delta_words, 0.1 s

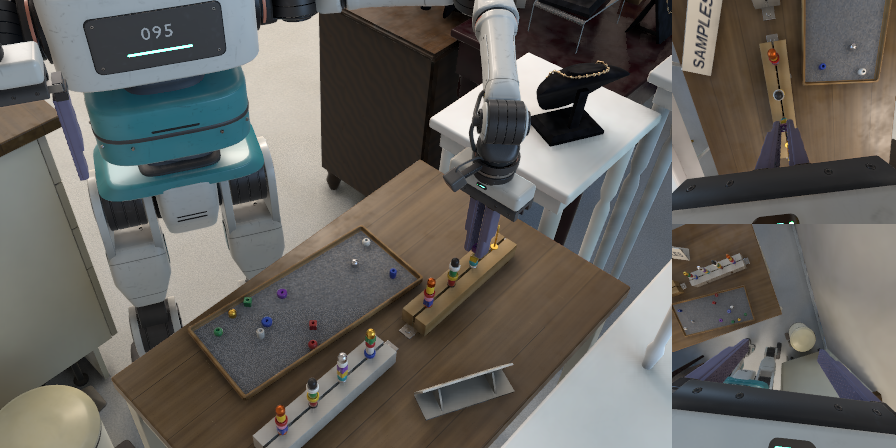R -378 582 643, 0 100 0, -95 0 -30, 128. L 236 885 811, 0 100 0, -71 0 71, 12. Camera 966, 0 72 70, 100 0 0

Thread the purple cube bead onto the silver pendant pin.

R right 0 tipaway 0 L down 8 tipaway 0 close 4
